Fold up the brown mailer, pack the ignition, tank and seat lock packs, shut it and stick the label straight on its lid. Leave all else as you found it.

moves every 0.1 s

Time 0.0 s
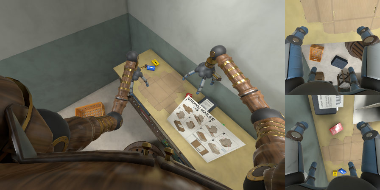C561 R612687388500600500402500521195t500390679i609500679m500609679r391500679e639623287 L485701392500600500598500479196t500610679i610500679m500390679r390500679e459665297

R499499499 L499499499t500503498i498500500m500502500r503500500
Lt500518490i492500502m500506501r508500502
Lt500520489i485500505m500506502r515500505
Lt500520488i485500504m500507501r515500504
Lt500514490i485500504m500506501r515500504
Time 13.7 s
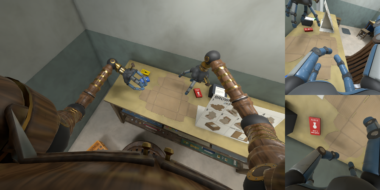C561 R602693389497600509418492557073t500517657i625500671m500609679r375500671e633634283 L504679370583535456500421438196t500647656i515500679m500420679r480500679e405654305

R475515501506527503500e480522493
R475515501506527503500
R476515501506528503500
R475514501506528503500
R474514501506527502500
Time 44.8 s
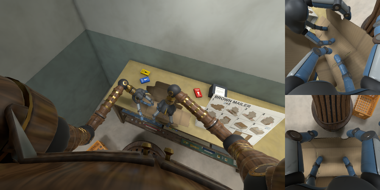C561 R542719323487595470460523589126t500424679i575498679m501569678r434499678e619654265 L519717350576557469461501408196t500647656i515500679m498422679r480501679e420669278

Lt500481515m501500500
Lt500475517m501499500
Lt500481512m502508500
Lt500477511m502515500
Lt500474511m502515500
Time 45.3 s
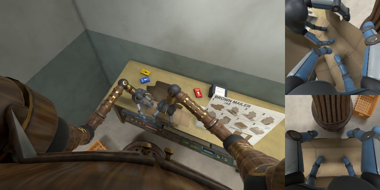C561 R542719323487595470460523589126t500424679i575499679m500569678r433499678e619654265 L519716349575557468461500408184t500623673i515500679m501420679r480501679e420669278

Rt500502500m499507501r490501501 Lt500474511m502515500
Rm500508501r489501501 Lt500473510m500515500
Rt500501500m500509501r488502501 Lt500473509m499515500
Rm500510501r487502500 Lt500473508m498515500
R500504498m500511501r486501500
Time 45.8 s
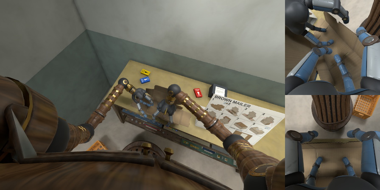C561 R542719323487595470461523589125t500425679i575500679m499570678r430500678e619654266 L518716349574558466460497409164t500605681i515500679m500422680r480501679e419668281

Rm500512501r486501500
Rr486501501 Lt500498498m499503499
Rm500513501r486502501 Lt500500497m498502498
Rm500514501r486502501 Lt500503496m497502498
Rm500514500r486502500 Lt500496498m496505499
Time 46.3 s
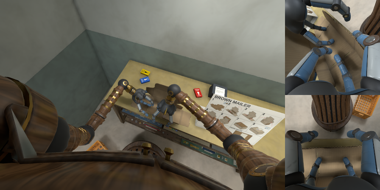C561 R542719323487595470461523589127t500425679i575500679m500572679r427500679e619654265 L519717349576557469461501408155t500596680i515500679m501421678r480501679e420669278

Rm500514500r486502500 Lt500489500m496510500
Rr486502500 Lt500479502m496512501
Rm500513500r486502500 Lt500477502m496511501
hold
Rm499512500
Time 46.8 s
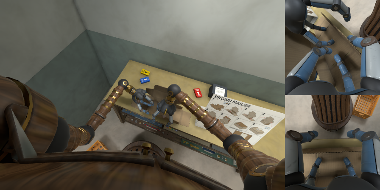C561 R542719323487595471461523589130t500425679i575500679m501575679r425500679e619654265 L519717350576557469461501408133t500576681i515500679m500424679r480501679e420669278

Rm499512500
hold
Rr487502500
hold
Rm498511500
hold
Rm498510500 L499500499498499496500
Rr488502501 L499499499496499492500
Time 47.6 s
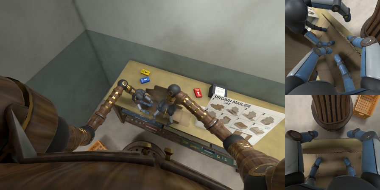C561 R542719323487595471461522589131t500425679i575500679m501576679r424500679e619654265 L519717349578554468462501408132t500575682i515500679m499424679r480501679e420669277

L499497500494499488500
R501504499e501498504 L500495500493498485500
R502496498m498509501e508492509 L500495499494498486500
R503483498m498508501r489502500e516484514 L499496499496498490500
R504467497m498503500r500500499e526471523 L500497499497499494500
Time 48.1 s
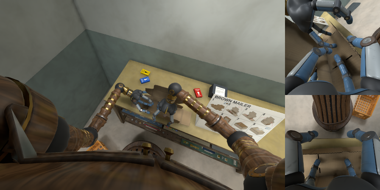C561 R543713322487594470461523589140t500425679i575500679m499584680r414502679e623650268 L519714349589532467465501406131t500575682i515500679m495424679r480501679e425670275

R504455497m501494499r509499499e533459531 Lm508502500r500499500
R503459497m501491499r510499499e529460529 Lm510502500r500499499
R502470497r507499500e521469522 L499500498m510504499r499499499
R500483499501500502500m501496500r504499500e513483508 L492500501m509507499r498499500
R498493501504500504500e508495495 L484499505m505510499r495501501
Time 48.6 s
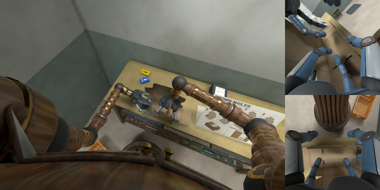C561 R544698322486595471460521589131t500425679i575500679m500576679r425500679e636634279 L517714350589531466465500406132t500574682i515500679m505423678r483499677e424670276

R497498504508501506500 L479499508m501512500r492502503
R496499506511502508500m500499500 L478500508
R496499507513502510500 L477500509500501500500
R496499507514502510500 L477500509m495499500r500499500e483493516
R495498507515502510500 L477500509m491497500r501499500e484492515
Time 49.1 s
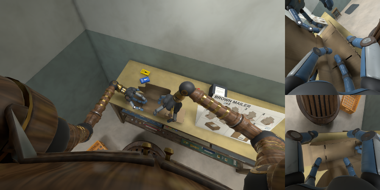C561 R541697327470595493462494592130t500425679i575500679m500575679r425500679e641636266 L505714355588532465463500407130t500574682i515500679m502424679r480500679e417667281

R495498508516502510500 L476500510m490496500r503498500e487493514
R495498508516502511500 L476500510500501499500m491501500
R495499508515502511500 L476500509m495507500r500500501
R496499507514502510500 L477499509m500513500r498502501
R496499506513502508500 L478500509499500500500
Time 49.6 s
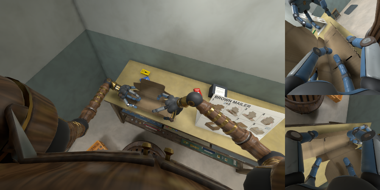C561 R538696333452586520469463588130t500425679i575500679m500575679r425500679e643641245 L492714361588531465462501407133t500574682i515500679m495422679r481500679e411664287

R497499505510501506500 L480502508
R498499503507501505500 L485504505m506503500r499500499
R499499501 L491506503m508503500r498500499
L497507500m509504499r494500500
L500506499m507507499r493500501
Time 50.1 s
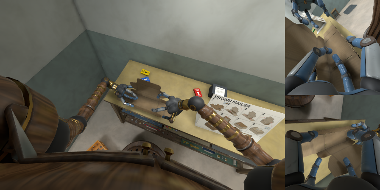C561 R537696335448581528473454584130t500425679i575500679m500575679r425500679e643642238 L487715363588532464462501407132t500574682i515500679m503423679r487500676e408662290

Lm503509499
Lm498510499r488501505
hold
hold
hold
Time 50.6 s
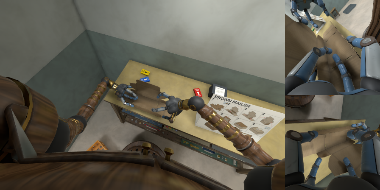C561 R537696335448581528473454584130t500425679i575500679m500575679r425500679e643642238 L487716364587533464462500407129t500574682i515500679m504426678r487500676e408662291

Rt500487500i486500499m500488500r487500499
Rt500483499i494500503m500494503r485500499
Rt500477497i494500503m500494503r485500499
Rt500479495i494500502m500494502r485500497
Rt500483496i494500502m500494502r485500497
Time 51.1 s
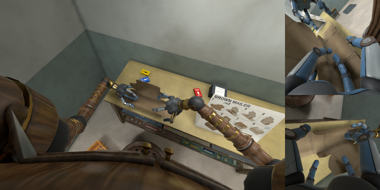C561 R537696335448581528473454584149t500397675i564500682m500565682r405500677e643642238 L487716364587533464462500407129t500574682i515500679m504426678r487500676e408662291

Rt500488497i494500502m500494502r485500496
Rt500492499i494500502m500494502r485500496
Rt500493499i494500502m500494502r488500497
Rt500493498i492500501m500493501r491500497
Rt500492498i491500500m500492501r493500498
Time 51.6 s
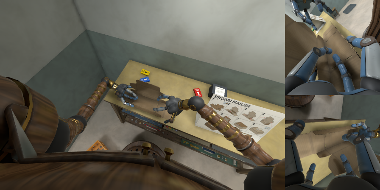C561 R537696335448581528473454584154t500383672i555500685m500556684r386500672e643642238 L487716364587533464462500407129t500574682i515500679m504426678r487500676e408662291

Rt500493498i490500500m500491500r494500499
Rt500494498i490500499m500490500r495500499
Rt500493497i490500499m500490499r495500499
Rt500493497i489500499m500490499r495500498 L499502499497500499500
Rt500494497i490500498m500489498r495500498 L499499499495500499500
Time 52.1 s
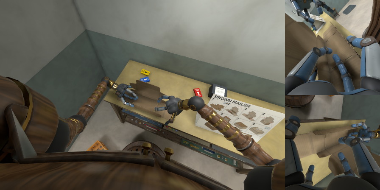C561 R537696335448581528473454584151t500371668i540500684m500542684r377500670e643642238 L487715364587533463462498408128t500574682i515500679m504427678r485500677e408662291

Rt500494497i490500498m500490498r495500498 L499497499494500500500e497496507
Rt500495497i489500498m500490498r496500499 L499497499494499500500m494497502r493501503
Rt500495497i490500498m500490498r496500499 L499501499m491497502r492501504
Rt500495498i490500498m500490498r496500499 L500505498m490498502r492502504
Rt500496498i491500497m500490498r496500498 L501506498500500499500m491502501
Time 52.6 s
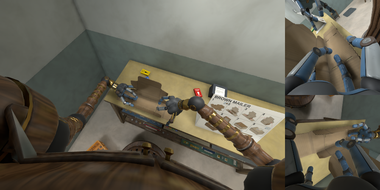C561 R537696335448581528473454584145t500362664i525500681m500526681r370500667e643642238 L486715364587532462462494408135t500574682i515500679m496420680r480500680e407661293

Rt500497498m500492498 L501507498502500498500m495508500r494502502
Rr498500499 L501507498503500497500m501510499r494501500
L501506498504500497500
hold
L500505498500500496500m509506499r492493503
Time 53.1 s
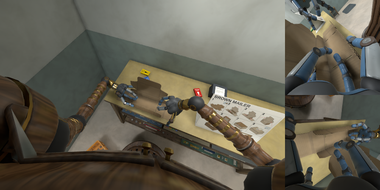C561 R537696335448581528473454584140t500360662i520500679m500520679r367500666e643642238 L486716364587534464462499407132t500574682i515500679m495422679r486504676e407661292

Lm510506499r488490505
L501504498500500496500m510507499r488490505
Lm509510499r488490504
Lm506512499r490490503
Lm501513500r492492502
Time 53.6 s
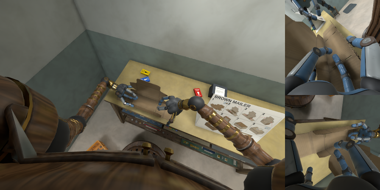C561 R537696335448581528473454584140t500360662i520500679m500520679r367500666e643642238 L486716364587534465463499407129t500574682i515500679m506426678r486498678e408662291

hold
hold
hold
hold
L502504500498501497500
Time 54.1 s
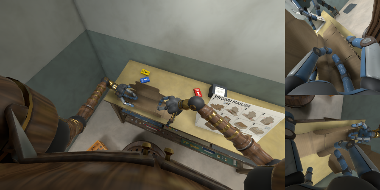C561 R537696335448581528473454584140t500360662i520500679m500520679r367500666e643642238 L486716364587534465463499407125t500574682i515500679m505429679r486497677e408662291

L502504501496501498500
L503504501495501499500
L503504501495501499500
L502504500495501498500
L502503500495501498500
